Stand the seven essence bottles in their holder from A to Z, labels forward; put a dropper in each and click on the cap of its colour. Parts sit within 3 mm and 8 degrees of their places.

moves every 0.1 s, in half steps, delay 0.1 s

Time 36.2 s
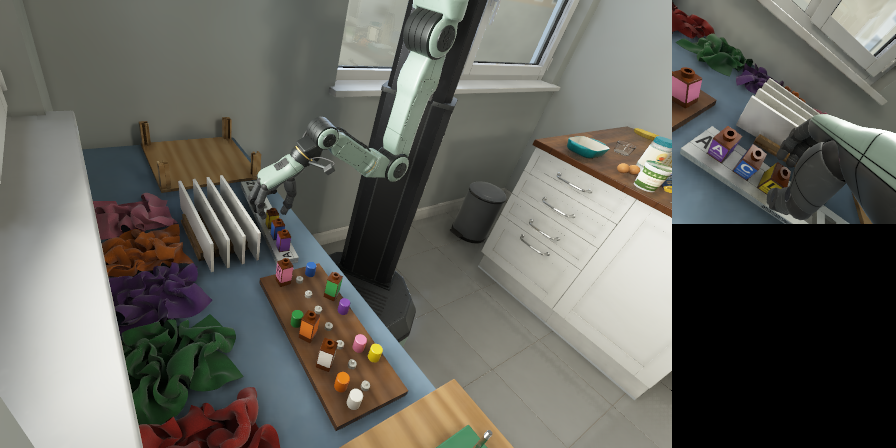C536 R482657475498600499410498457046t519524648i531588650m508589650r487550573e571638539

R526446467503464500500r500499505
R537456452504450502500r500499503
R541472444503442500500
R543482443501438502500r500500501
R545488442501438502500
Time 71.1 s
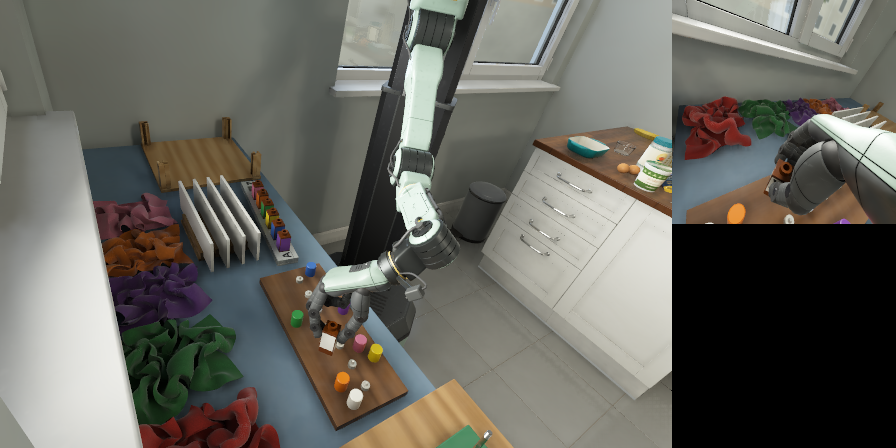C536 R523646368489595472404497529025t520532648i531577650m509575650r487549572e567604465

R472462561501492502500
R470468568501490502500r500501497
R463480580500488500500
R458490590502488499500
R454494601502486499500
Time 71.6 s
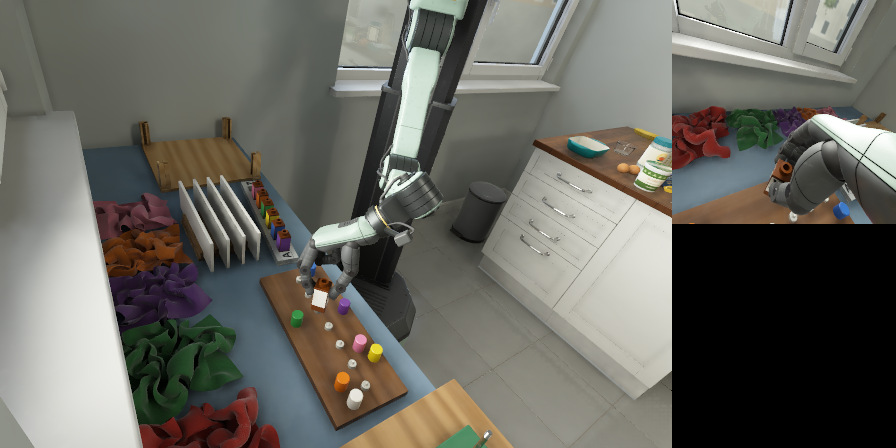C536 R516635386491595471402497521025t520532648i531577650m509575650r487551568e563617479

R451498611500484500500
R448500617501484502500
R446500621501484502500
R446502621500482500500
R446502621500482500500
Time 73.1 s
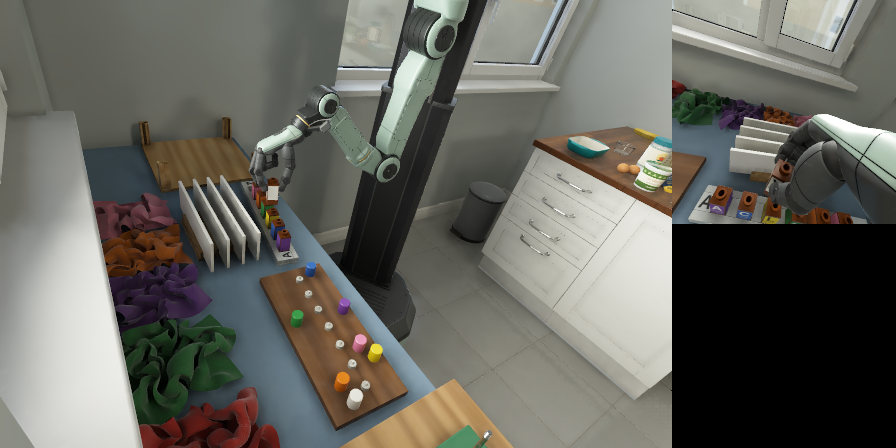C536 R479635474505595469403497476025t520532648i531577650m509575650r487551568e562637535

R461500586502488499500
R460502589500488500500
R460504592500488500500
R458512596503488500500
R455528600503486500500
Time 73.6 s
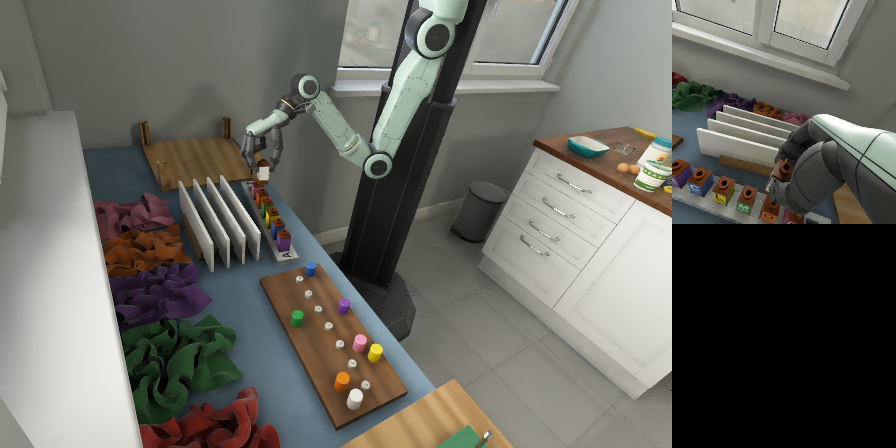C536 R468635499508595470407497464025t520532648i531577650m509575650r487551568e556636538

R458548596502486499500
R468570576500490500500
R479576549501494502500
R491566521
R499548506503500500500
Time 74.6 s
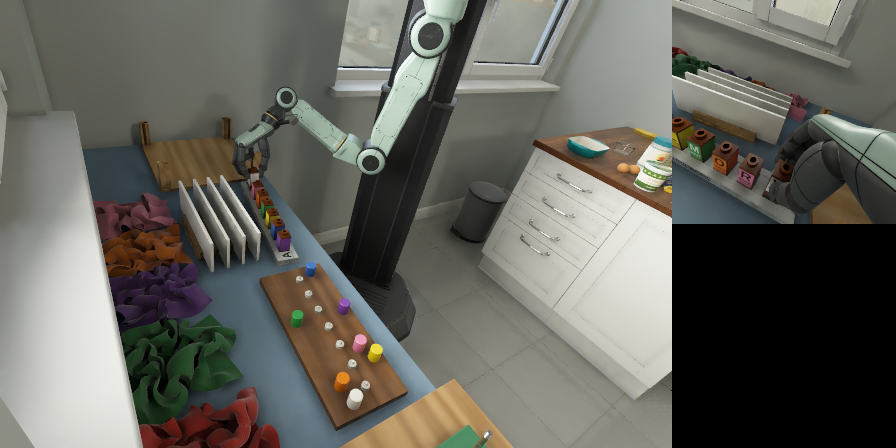C536 R458657522512595472411497454025t520532648i531577650m509575650r487551568e555636543

hold
R500500500
R501504502500496503500
R504506502499496506500
R503508500
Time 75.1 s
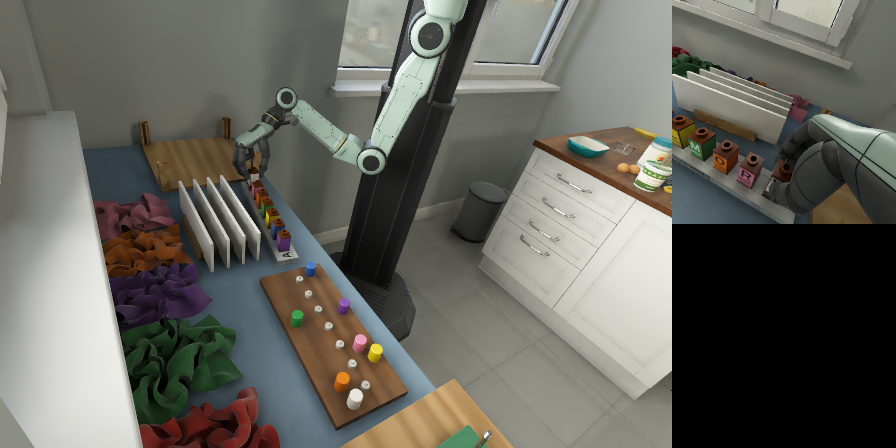C536 R458657522511595472412496453025t520532648i531577650m509575650r487551568e555636543

R500510500
R500512500
R500512500
R500512500
R502510499
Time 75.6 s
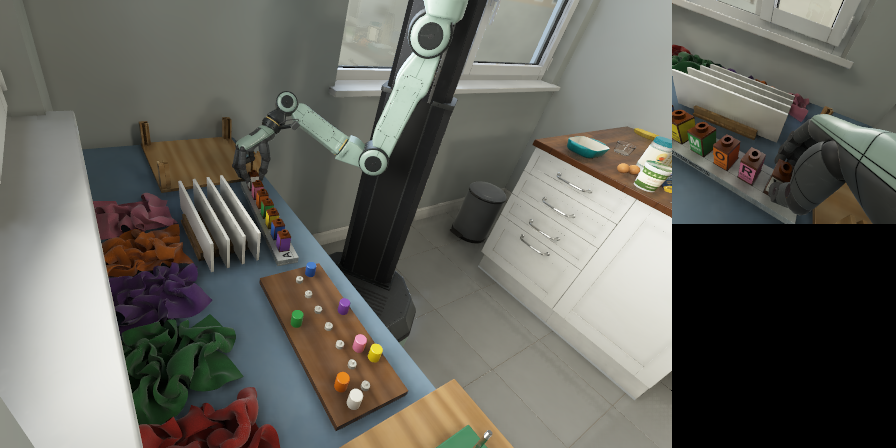C536 R458660522510595472412495453025t520532648i531577650m509575650r487551568e557637543

R502510499
R500510500
R500512500
R500500500
hold
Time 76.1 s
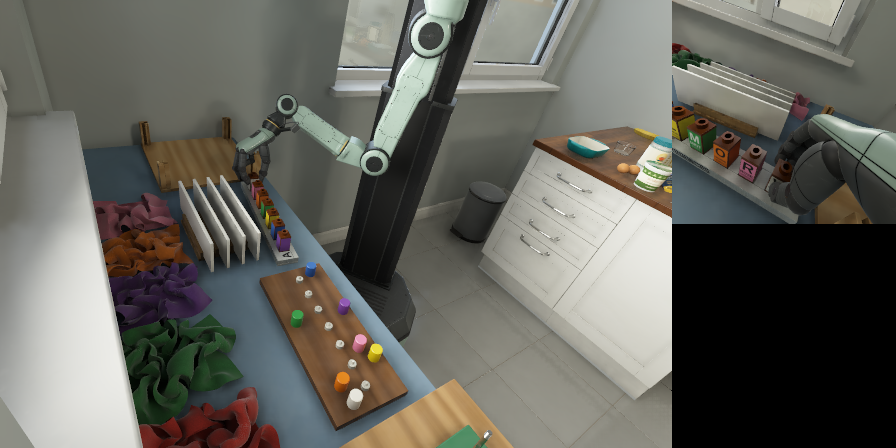C536 R459662522510595472412495452025t520532648i531577650m509575650r487551568e558637543

hold
hold
hold
hold
Rt501512497i499495498m499494498r500501500
R500502500t500503500i500499500m500499500r500501500
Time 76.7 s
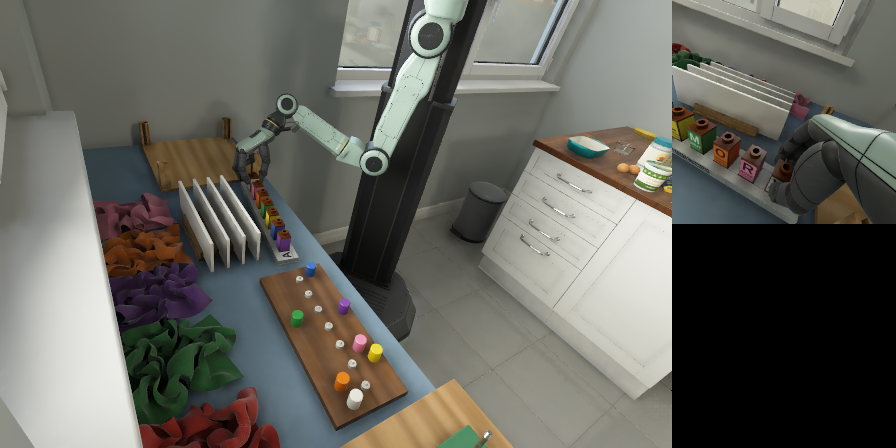C536 R458662522510595472412495452025t520532648i531577650m509575650r487551568e558637543

Rt500499500i500501500m500501500r500499500
R500500500r500499500
R500500500t500499500i500501500m500501500
R500498500i500501500
R500492500t500497500i500504500m500504500
R500484500t500492500i500508500m500510500r500499504
R500472500t499493500i500508500m500510500r500499506
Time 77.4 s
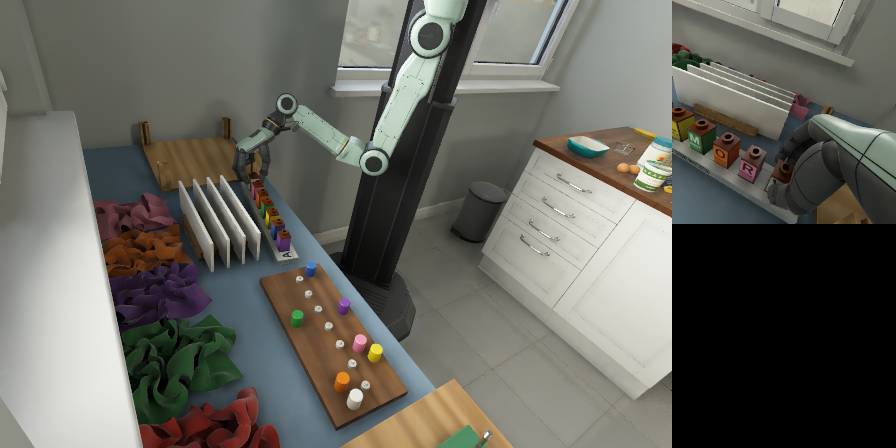C536 R458661522510595472412495453031t520529649i531580650m509578650r487550568e557637543

R500458500t499496500r500498509
R500438500t499500500r500499507
R500426500i500501500r500499505
R500432500t500501500
R500450500499498498500
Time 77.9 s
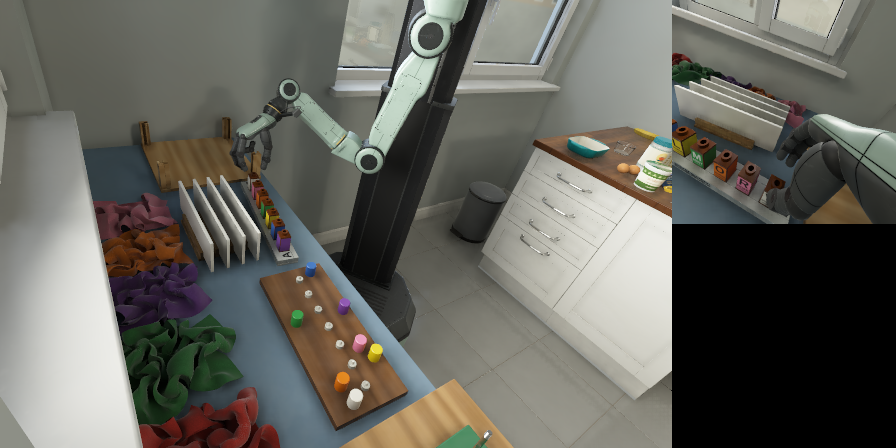C536 R458648522509596472412495453045t519523649i531588650m509588650r487548578e552636544

R500474500r500500501
R500492500
hold
hold
hold
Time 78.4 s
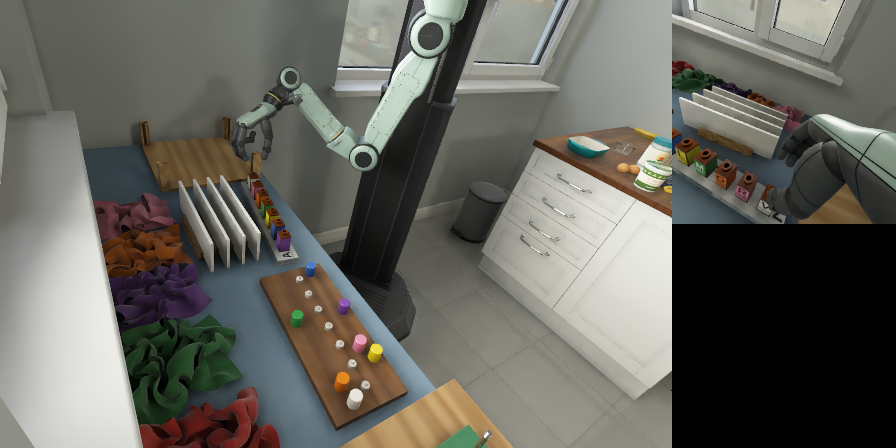C536 R459641522510595472412495452045t519524649i531588650m509588650r487548580e548635544

Rt500496501i499506502m499495497
Rt500485502i496518503m498479484
Rt500474501i494525501m498468464
Rt500470498i494529497m500472453
Rt500477497i493520496m501486462
Ri494510497m501496480
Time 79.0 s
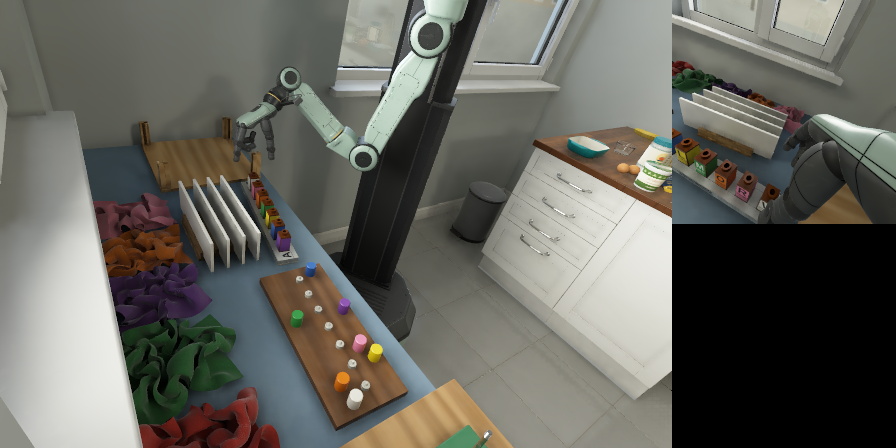C536 R459641522510595472412495452073t519495649i525620651m507553606r487548580e548635545

Rm501498492
Rm500500494
R502498499t500501501i500498501
R503482493500498500500t500505501i500495501
R509468481503494500500t500508501i500492501
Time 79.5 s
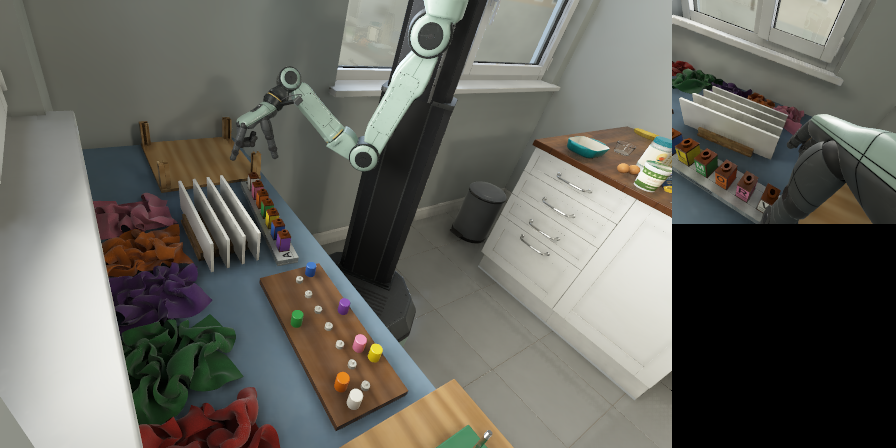C536 R459640522510595472413495452082t519487647i520623649m508552590r487548580e548635544

R526472447505482504500t500511501i500491501
R544484413506470505500t500510500i500490500
R555492390509464506500i500490500
R561494381510460508500t501504499i500489500
R562496380509460509500t500503499i500490495
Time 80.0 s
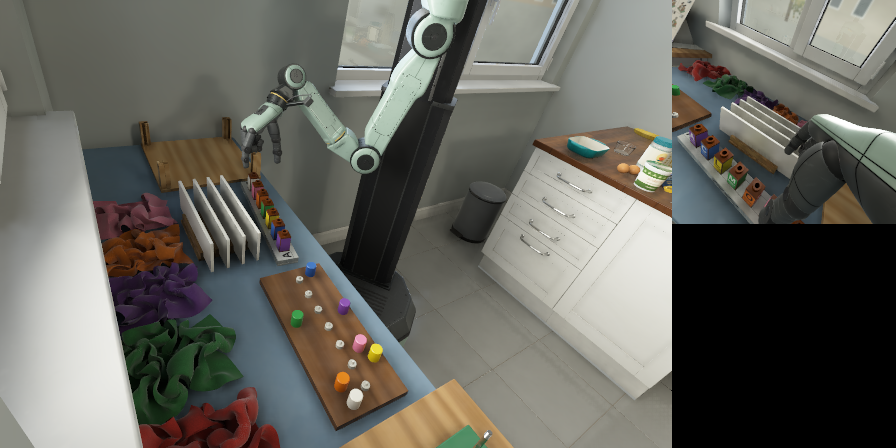C536 R469635502512597481426496432059t519502649i520607650m508552590r487548580e548635540

R561498379507460510500t500506500i500489489
R561498379505458511500t500509499i502490484
R564498379502458510500t500509495i502491486
R564500379502458510500t500510488i502491491
R562500380502460510500t501510484i501492497
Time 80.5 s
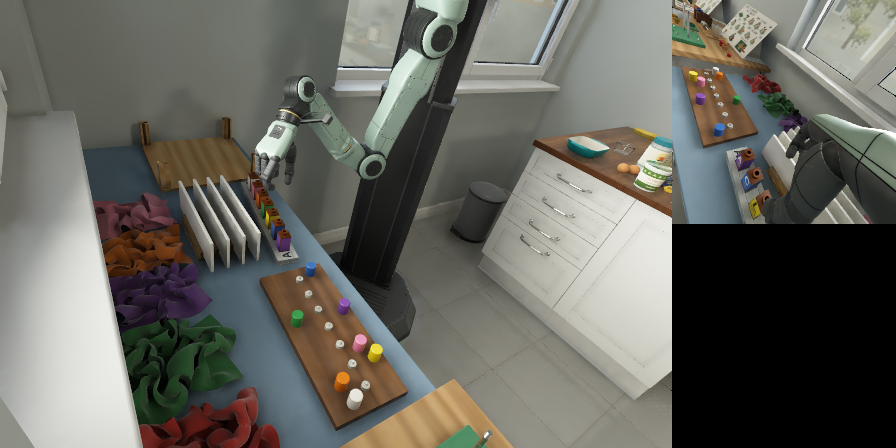C536 R485634469507599492458496409039t520513646i522589632m508552590r487548580e549635531

R562500380501460512500t502510485i500498499
R562500380499458513500t502510491i500497500
R564500379499458513500t501507497i500499500
R564500382498460511500t499499503i500496499m500500499r500500499
R564500382496460512500t500496500i500499500m500501500r500501500
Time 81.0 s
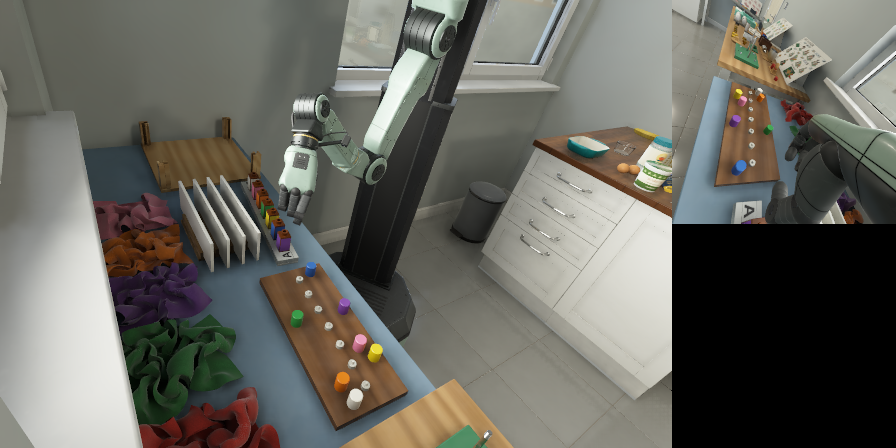C536 R502635436497600497497496400021t522527630i523583631m508552590r487548580e548632517

R564500382495458513500t500499498
R564500382494458512500t501502497m500500501r500500501
R562500383494460512500t501503499
R562500383494460512500t500505500
R562502383492460510500t500504499i500496498m500500499r500500499
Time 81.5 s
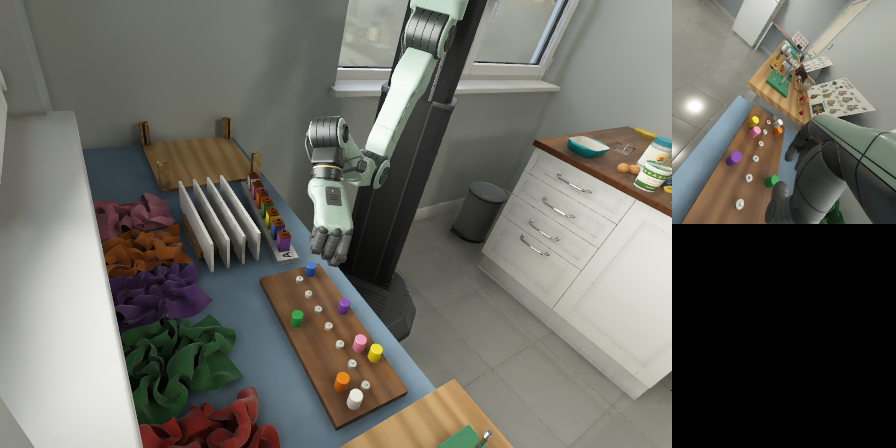C536 R519635404487599491535496406021t522527629i523582631m508552590r487548580e547626500

R561506381491458511500t500501500i500500499m501500500r500500499
R560512384490460510500t501500500i500499500
R556522392489462508500t500501500i500502501
R553532402489464508500m499500500r500500501
R543542416490470507500m499500500
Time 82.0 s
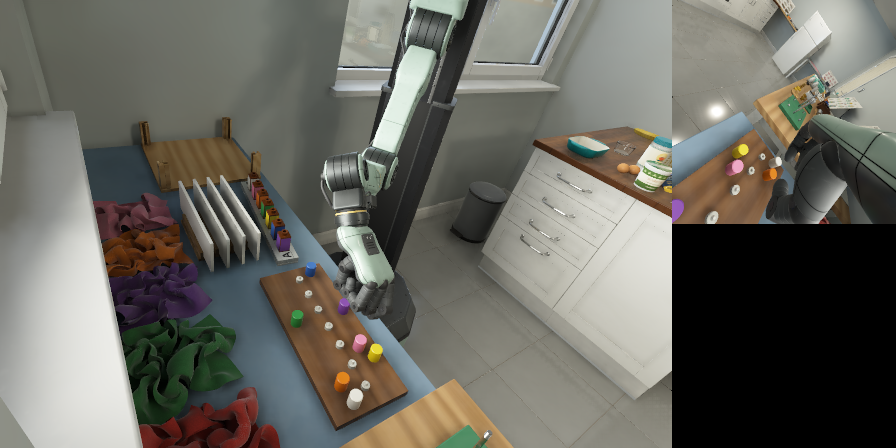C536 R535639372483596480568496426018t522530629i523581630m509552590r487548579e549614480

R534552430491476504500
R529558440491480504500
R523568452492484503500
R517580466494488502500
R509578479496492501500
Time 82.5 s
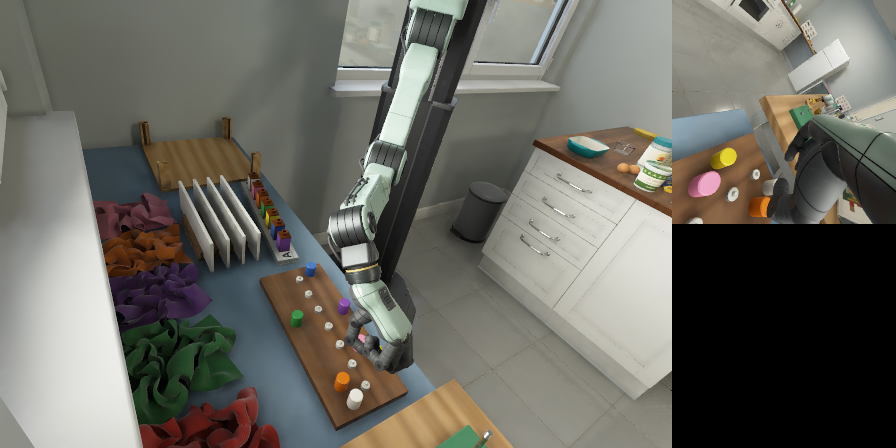C536 R544655355484594471581496442017t522531628i523582630m508552590r487548580e550604468

R503564490
R499540498
R497520502
R498504501498500501500
hold
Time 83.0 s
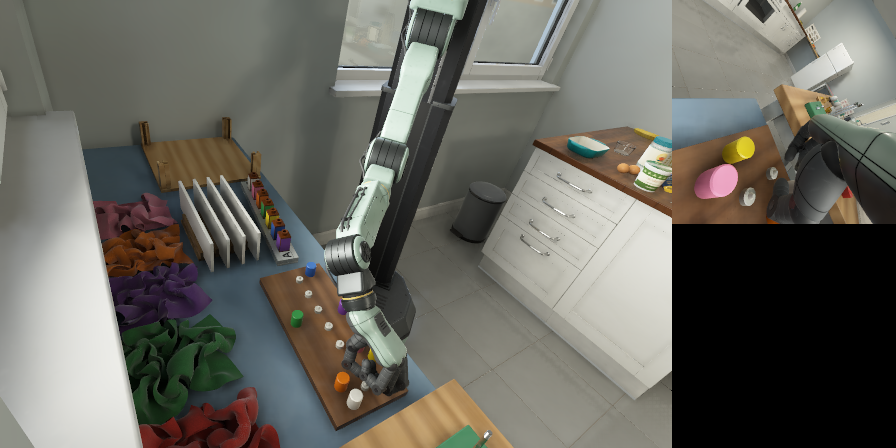C536 R545667352485594469583495444017t522531628i523582630m508552590r487548580e550600464

hold
R498510501t500503500i500497500
R497518500t500505500i500495500
R497522500499500498500
R498524501i500495500
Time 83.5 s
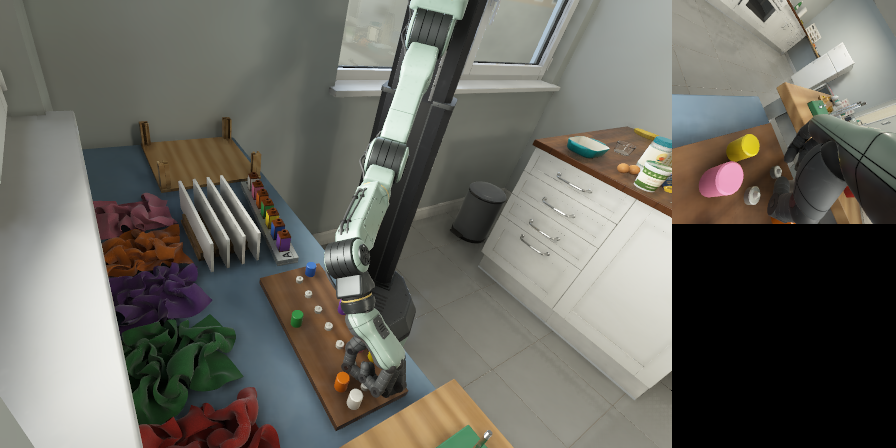C536 R544669352484594469583495444012t522534628i523579630m508552590r487548580e550600464

R500520500i501495500
R500512500t500501500i501495500
Rt500502500i501495500
Rt500503500i500495500
Rt500503500
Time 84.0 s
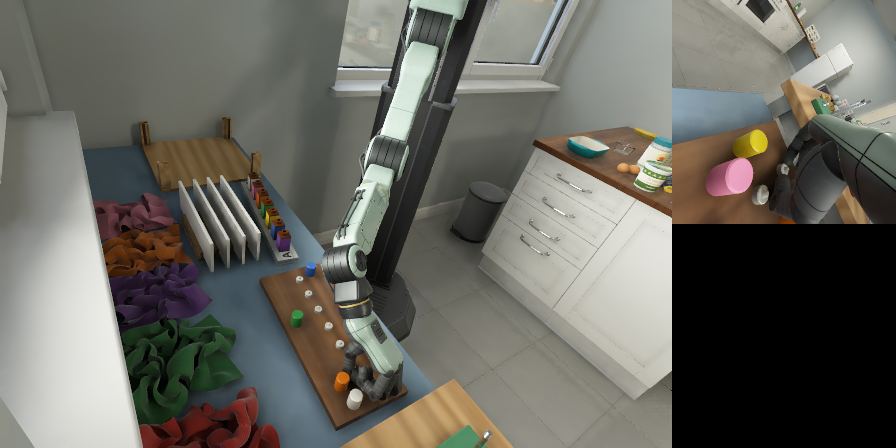C536 R545672352485594469583495444006t522537628i524572630m508552590r487548580e549599463

Rt500499500i499500500
Rt500501499i500498499m500500498r500500498
R498500501t501502499i501497499m500500496r500500496
R498488501t501503499
R500470500m500500496r500500496
R500456503t500502500i500498500m500500496r500500497
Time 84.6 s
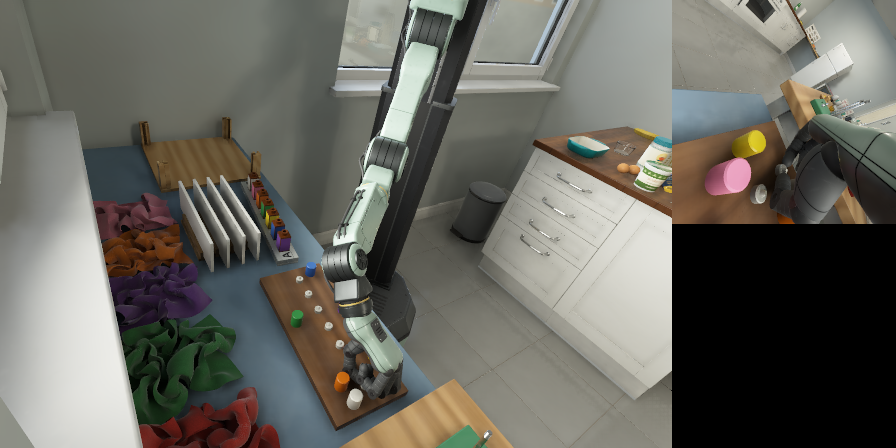C536 R544670353485594469583495444003t522539628i525570630m508552586r487548576e549600464

R495448511500506500500r500500497
R489446520500512500500t500502500m500501497r500501498
R485450530500518500500i500498499r500501498
R479460539500524500500t500503499m500500498r500501498
R476466546500528500500i500497499m500500498r500501498
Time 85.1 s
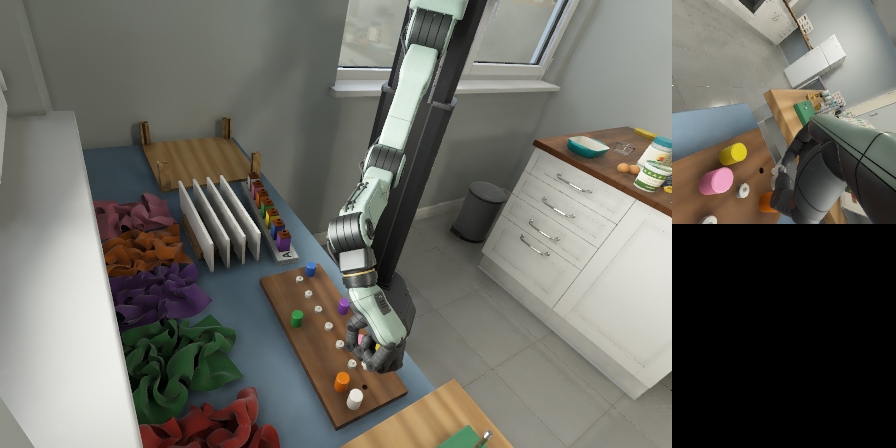C536 R542657358482594470576495436003t522539628i524569630m508553581r487549572e551608471

R471472557500534500500t500504498m500500497r500501498
R466478566501540502500m500501497r500501497
R461482574501544502500t501505498i501496498m500501497
R455484583500552500500r500501498
R450488592500558500500
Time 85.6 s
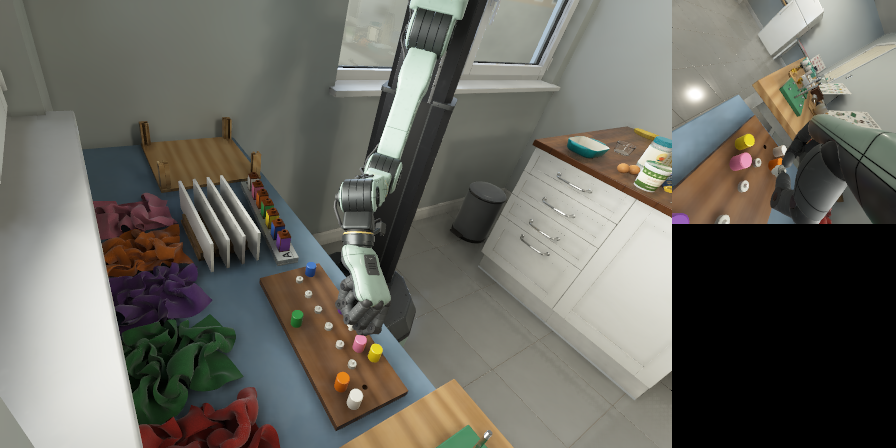C536 R532650376472593478548494413003t522539628i524569630m508554577r487551569e555622488

R446494597501560502500
R445498600501562502500
R445500600501562502500
R444500598502562503500
R446500597502562503500
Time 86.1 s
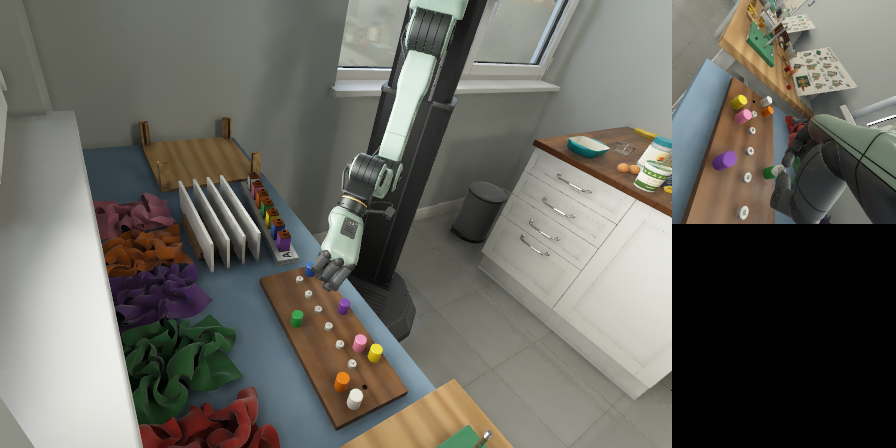C536 R517648404465593496493493400003t522539628i525569630m508554576r487551568e561632508

R444502598502562503500
R443502596502562503500
R441502597504562502500
R443504599503562500500
R443504596502560503500
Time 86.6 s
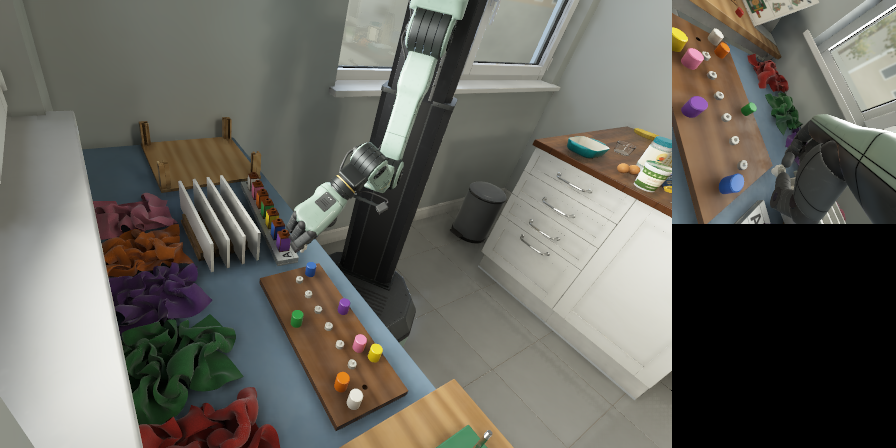C536 R502648432468593516440493420003t522539628i525569630m508554576r487551568e564635519

R447506588504554502500
R455508575504548502500
R468514555504536502500
R481518533503522500500
R490516514i500496499
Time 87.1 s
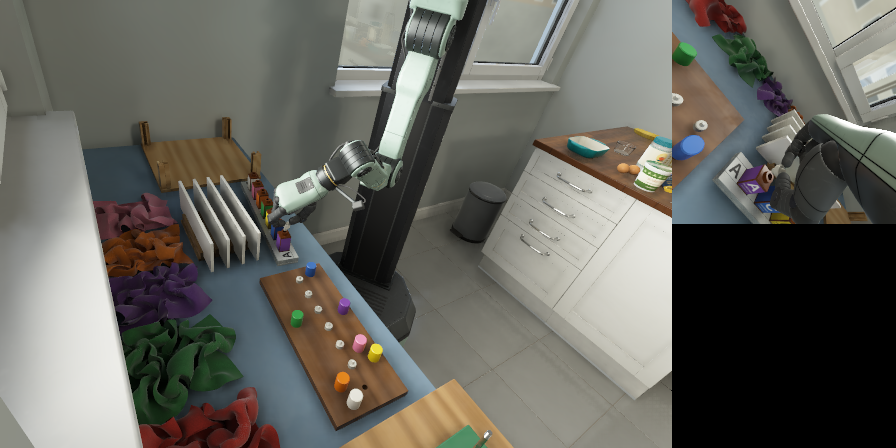C536 R491651452477593529412493452003t522539628i525569630m508554576r487551568e564636523

R498510504t500503499i500498499m500499501r500500501
R500506500501500502500m500499503r500499503
R500502500m500499504
Rm500500504r500499503
hold
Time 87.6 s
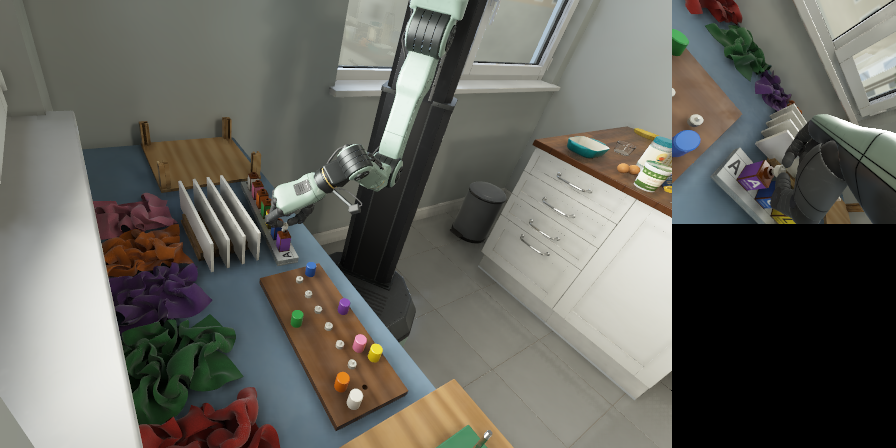C536 R491653454478593530411493454003t522539629i524569630m508553580r487550571e564636524

R500500500502500499500
R500494497504502495500
R499488496508506490500
R499490496508506487500
R501496494508506487500
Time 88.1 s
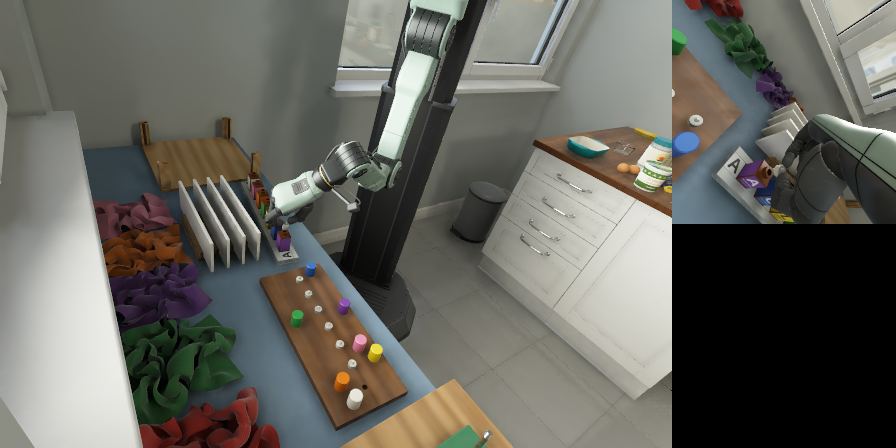C536 R491651453483593534410499457003t522539629i524569630m508553581r487550572e562635520

hold
R500498500
hold
hold
R500500500500500497500
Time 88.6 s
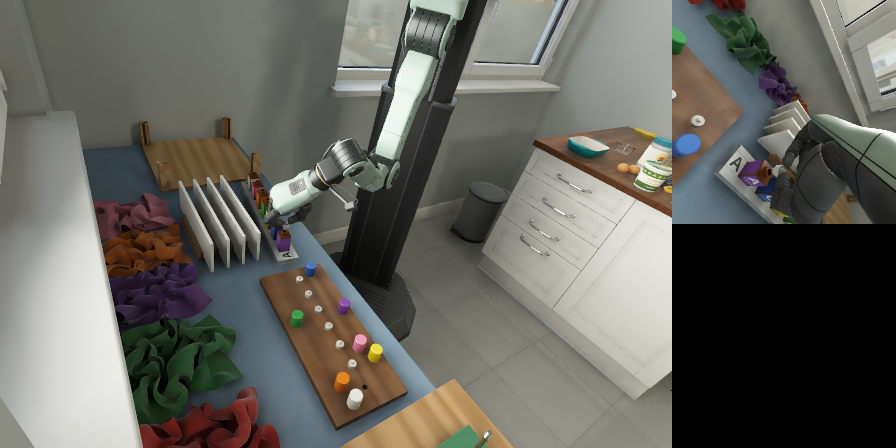C536 R491651453488592537409505459003t522539629i524569630m508553581r487550572e560634516

R501500502498504490500
R500502503494506485500
R500506500496502488500
R500510500
R500512500
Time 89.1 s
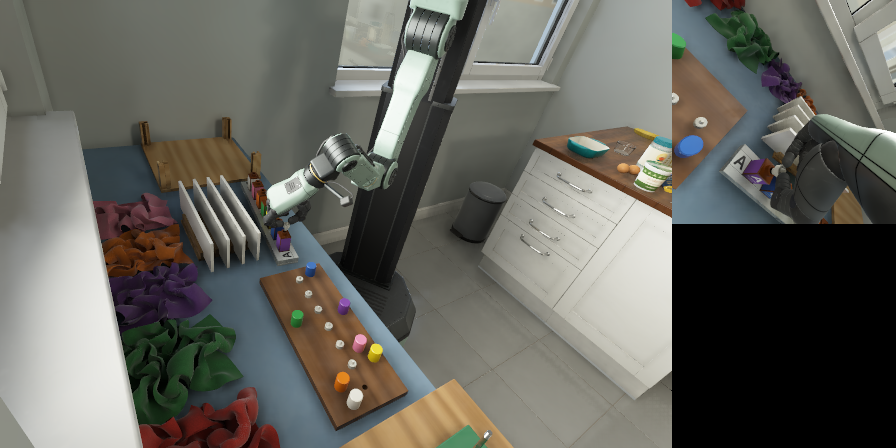C536 R492652453497594535409512460003t522539629i524569630m508553581r487550572e558633515

R500512500
R500510500
R501514502
R500500500t502503499i501497499
Rm500500499
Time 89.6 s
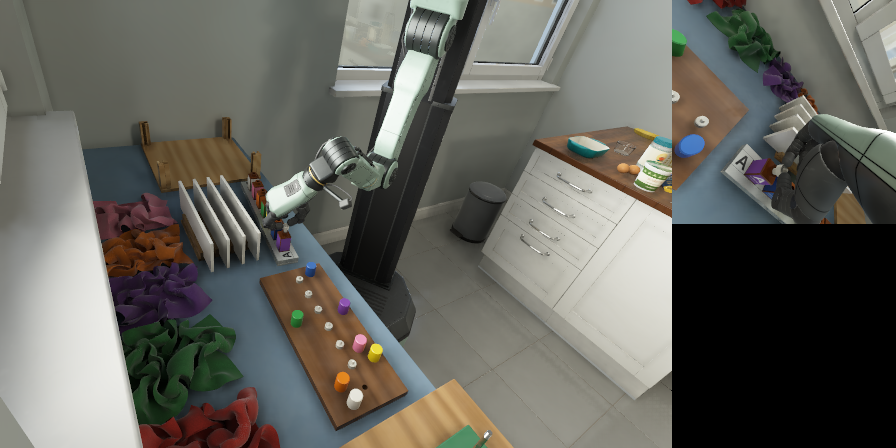C536 R492654453497594535409512460003t521540628i524570630m508553581r487550572e558634515

Rr500500499
Rt501504499
hold
hold
R503490500i500496499m500500499
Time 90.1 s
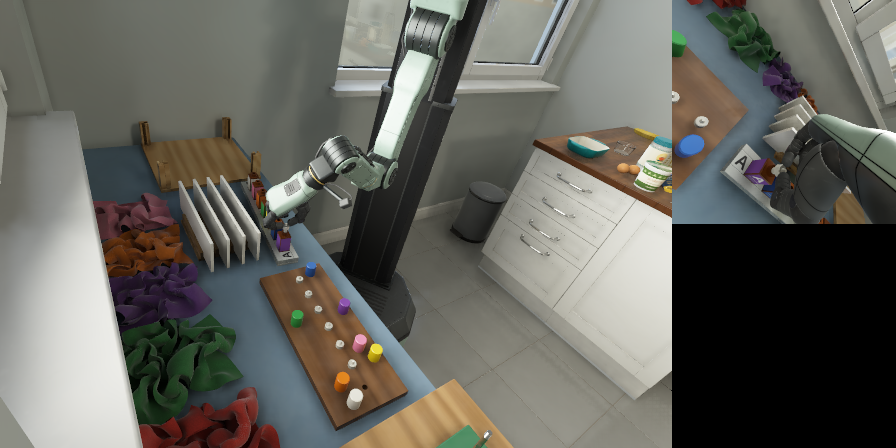C536 R491653453497594535409512460003t522540628i525569630m508553580r487550571e558633515

R503482500m500500498r500501499
R500486500t500503499i500497499
Rm500500501r500500501
hold
Rm500500503r500499502
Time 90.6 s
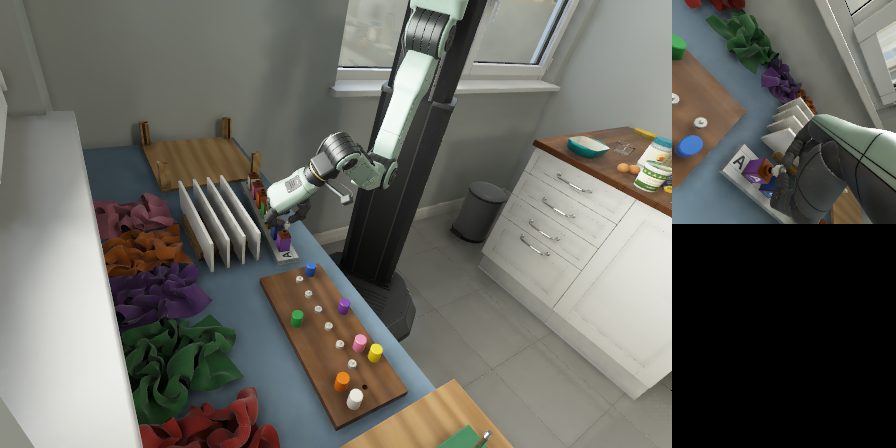C536 R492651453497594535409512460003t522539629i524569631m508553579r487551571e557633514

hold
R500502497504500502500
R501506494509500506500
R500510497
R500512500
R500512500
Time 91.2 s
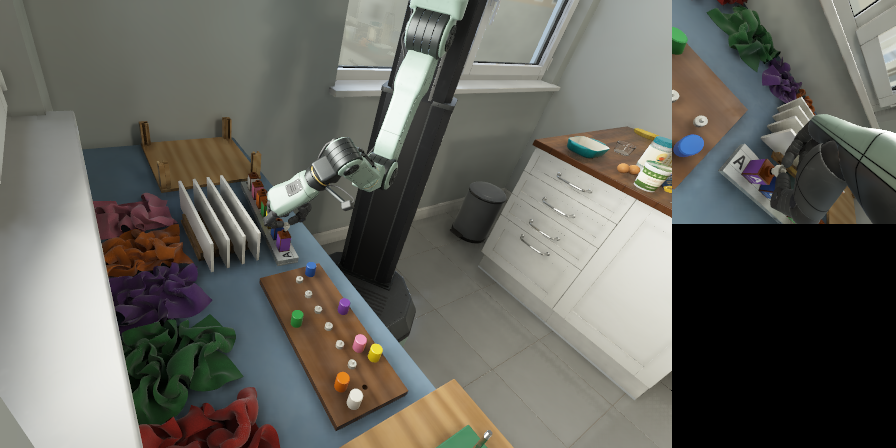C536 R492652453495592539409511461003t522539629i524569631m508553582r487550572e558633513

R500510500
R500512500
R500516500
R499500498t502504499m500500499
R500498500i501496498m500500498r500500499
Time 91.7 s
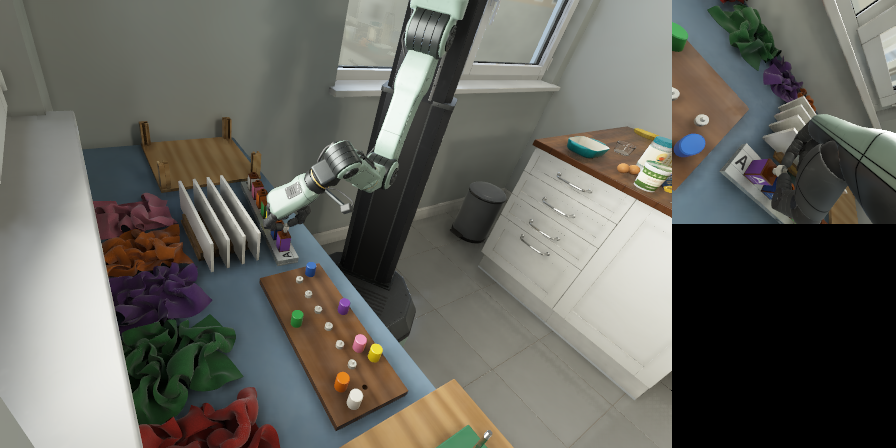C536 R492654453494592538409511461003t520539628i524569631m508553582r487550572e558633514

Rr500500498
Rm500500498r500501498
hold
hold
Rm500500499r500500499
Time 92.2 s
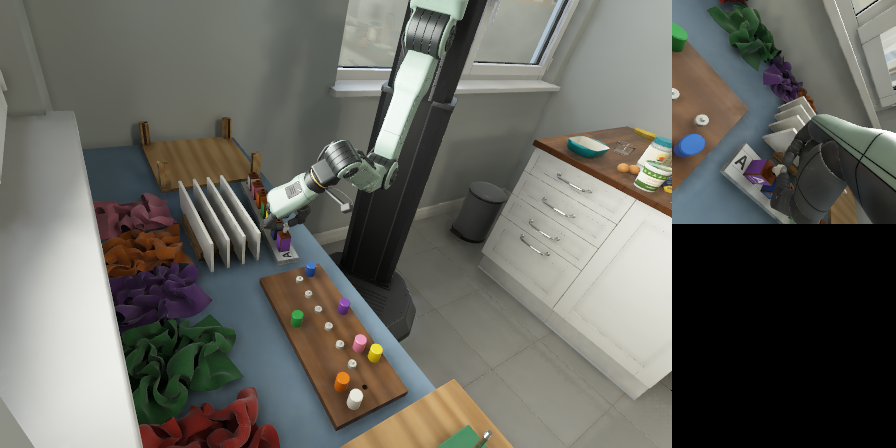C536 R492653453495592538409511461003t522539629i524570631m508553579r487551570e558633514

R501492502t501505498
R501482502i500495498m500501498r500500498
R500484500t501504499i500496499
Rt501503499i501497499m500500501r500500501
Rm500499503r500499503
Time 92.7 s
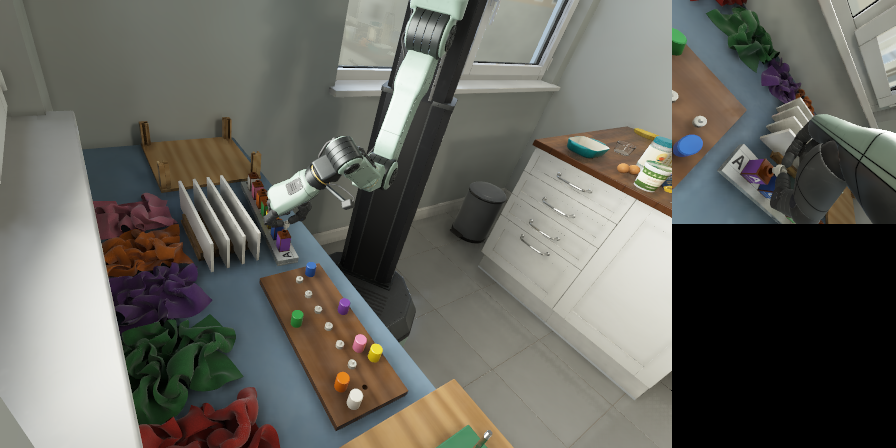C536 R492651453494592538409511461004t522539629i524569631m508554577r487551568e557633513

Rm500499504
Ri500497498r500499502
R502500499507502500500
R500500497514504500500
R501502494516504498500
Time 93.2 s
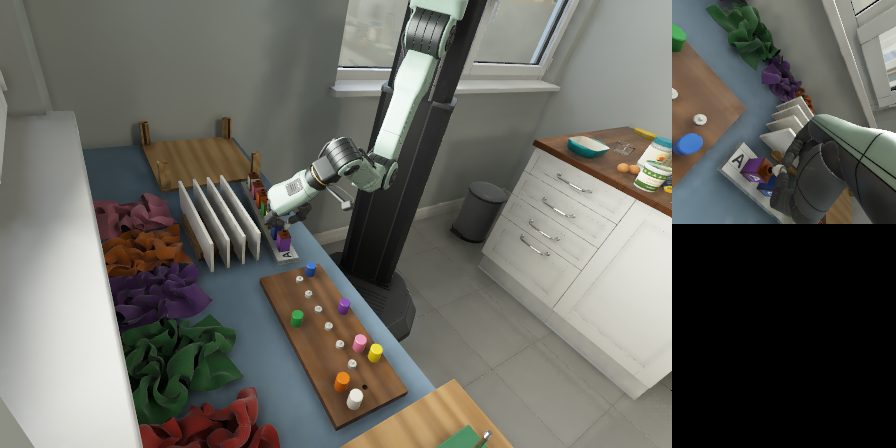C536 R492651453495591542408512462003t523539629i524569631m508553581r487550572e557633512

R501502494513504498500
R502500499507502500500
hold
hold
hold
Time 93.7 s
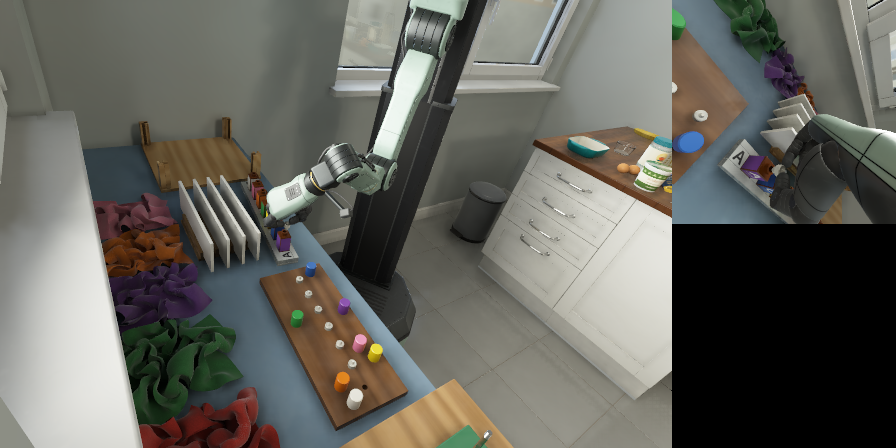C536 R492651453497587549408516465003t523539629i524569631m508553581r487550572e556631508

hold
R497504500495502493500
R497506502494504487500
R495508503
R498510501498500497500
R500512500
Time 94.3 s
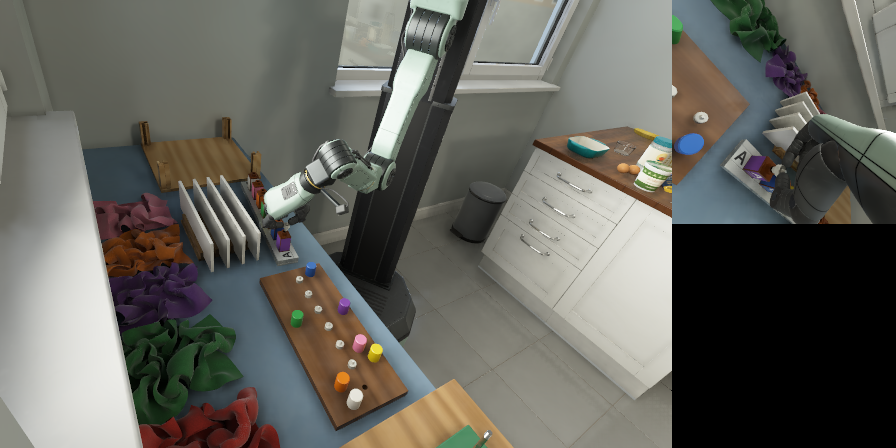C536 R492652453502588547408520466003t523539629i524569631m508553581r487550572e554631508

R500510500
R501512502
R500516500
R499498498t501504499i501496498
R500496500m500500499r500501499
